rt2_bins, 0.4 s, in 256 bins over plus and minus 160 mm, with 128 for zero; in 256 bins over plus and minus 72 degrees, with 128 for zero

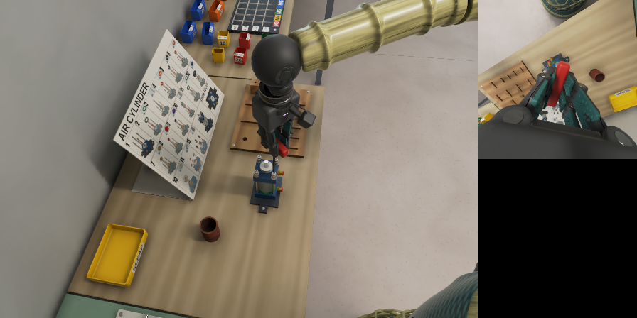R 617 -161 273, 0 0 -100, 42 91 0, 17. Base. Camera 403 275 921, 33 -46 -83, -86 -51 -7

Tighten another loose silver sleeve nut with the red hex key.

0 128 128 128 129 128 215 255 128 128 128
